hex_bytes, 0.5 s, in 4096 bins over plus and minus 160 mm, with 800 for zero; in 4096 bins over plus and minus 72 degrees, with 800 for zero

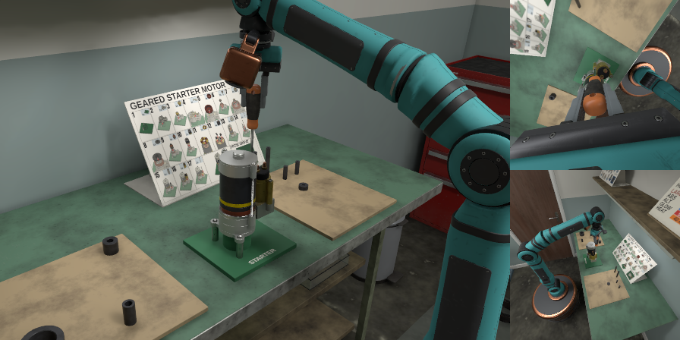R 8 311 993, 0 100 -1, 99 0 -11, 31. Base. Camera 654, 2 44 90, 100 -4 0

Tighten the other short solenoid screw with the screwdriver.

804807835800800800CDC800800800
